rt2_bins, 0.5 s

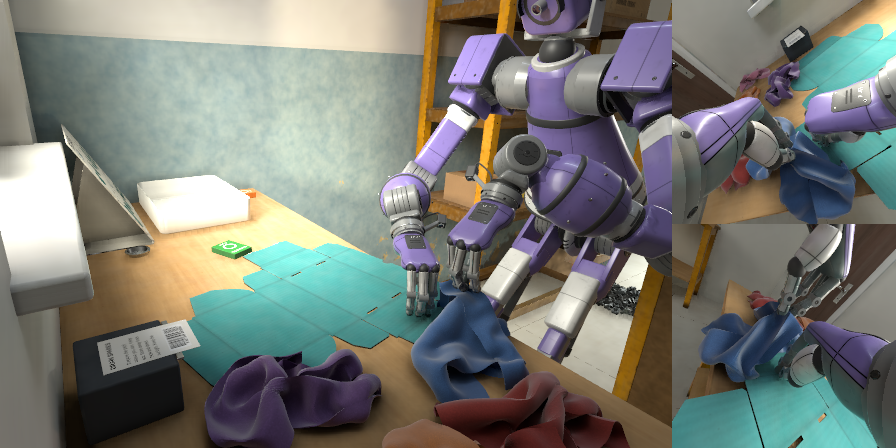R 521 84 759, 16 27 -95, 46 83 31, 0, tips 13 48 122, 21 50 125, 4 50 125, -13 51 122. L 499 143 835, 0 0 -100, -99 -15 0, 0, tips 17 -35 124, 21 -51 125, 8 -51 126, -13 -48 121. Base. Camera 1036 560 1155, -53 -78 -33, -83 55 2

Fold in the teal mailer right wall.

0 128 128 117 128 128 128 255 128 128 128 128 128 128 128 128 128 128 128 128 128 128 128 128 128 128 255 128 128 128 128 128 128 128 128 128 128 128 128 128 128 128
